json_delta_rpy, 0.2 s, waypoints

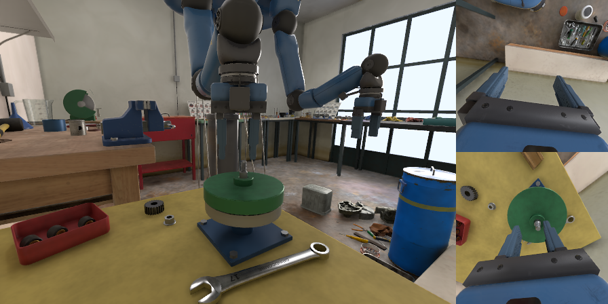R 572 -329 167, 0 -1 -100, 47 88 0, 46. L 494 238 162, 0 0 -100, 0 100 0, 94. Base. Camera 906 -533 248, -86 47 -20, 48 88 1

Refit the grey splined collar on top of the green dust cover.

{"right": {"position": {"x": -35.4, "y": -26.8, "z": -3.3}, "grip": 0.55}, "left": {"position": {"x": -0.6, "y": -0.4, "z": 0.4}, "rotation": {"roll": 0.0, "pitch": -0.1, "yaw": 0.0}}}
